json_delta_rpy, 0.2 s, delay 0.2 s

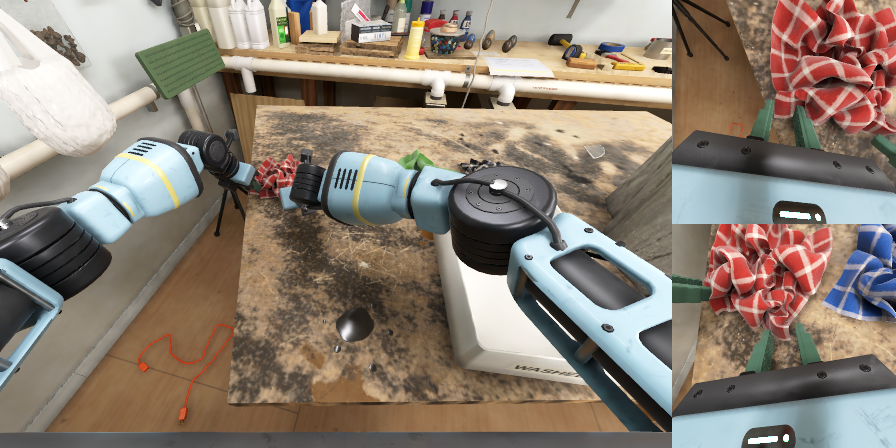R 697 93 24, 64 22 -74, 31 -95 -1, 32. L 759 240 22, 46 -18 -87, -37 -93 0, 28. Base. Head 0 47. Camera 184 0 484, 68 0 -73, 0 -100 0

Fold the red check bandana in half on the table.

{"left": {"position": {"x": -0.1, "y": -0.1, "z": -0.4}}}
